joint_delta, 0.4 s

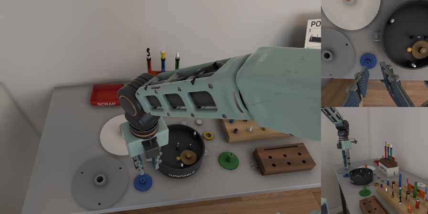R joints -23 10 -20 118 5 52 25, 421 34 101, 1 0 -100, -41 -91 -1, 30. Torso joints 243. Base. Camera 183 225 695, 45 -47 -76, -73 -68 -2

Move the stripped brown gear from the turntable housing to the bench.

R571437448543471521422500
